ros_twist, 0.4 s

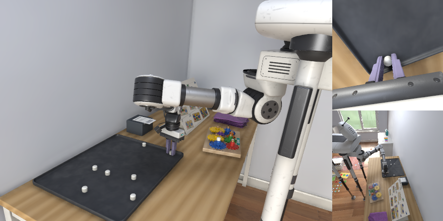R 608 -48 20, 0 1 -100, 100 -4 0, 19. Base. Camera 59 761 553, 56 -77 -32, -80 -60 5

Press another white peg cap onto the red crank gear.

twist: {linear: {x: 0.000, y: 0.000, z: 0.050}, angular: {x: 0.00, y: 0.00, z: 0.00}}
gripper: {position: 0.000}
cmd_vel: {linear: {x: 0.000, y: 0.000}, angular: {z: 0.000}}
